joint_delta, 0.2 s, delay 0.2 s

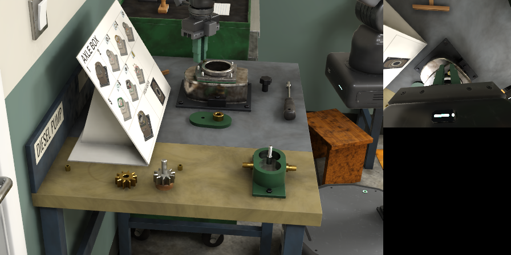R joints -16 45 75 0 60 63, 613 93 950, 0 0 -100, -72 -69 0, 13. Torso joints 475. Base. Camera 774 1700 1608, -8 -87 -48, -100 8 2

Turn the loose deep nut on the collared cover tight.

R495491518502495504487 B500500501
